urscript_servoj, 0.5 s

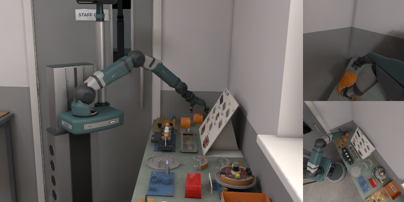R joints -79 54 75 6 44, 164 750 59, -36 35 -87, 70 72 0, 70, tips 15 4 124, 24 89 125, 6 89 125. Torso joints 645. Base. Camera 1625 -812 627, -76 61 -23, 62 78 1
servoj([-1.3872, 0.9344, 1.3022, 0.0987, 0.7674])
rq_move(69)
set_thumb([0.015, 0.004, 0.124])
set_index([0.024, 0.089, 0.125])
set_middle([0.006, 0.089, 0.125])
set_torso([0.645])
set_base([0.000, 0.000, 0.0000])

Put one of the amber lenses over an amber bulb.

servoj([-1.3864, 0.9928, 1.2936, 0.0484, 0.7723])
rq_move(68)
set_index([0.024, 0.089, 0.126])
set_middle([0.007, 0.090, 0.125])
set_base([0.000, 0.000, -0.0002])
